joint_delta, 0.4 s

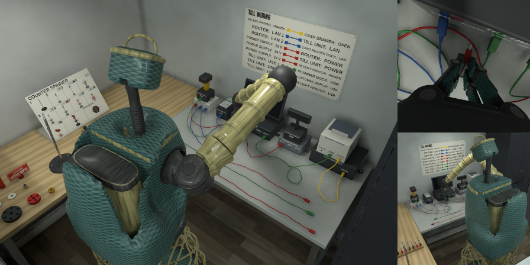R joints 116 15 37 97 -66 -44 66, 762 -49 42, 4 -1 -100, -9 -100 1, 11. Torso joints 678. Base. Camera -584 -715 1314, 62 44 -65, 56 -83 -3

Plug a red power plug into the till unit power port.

R485497511471507486493490 T501 B500500500
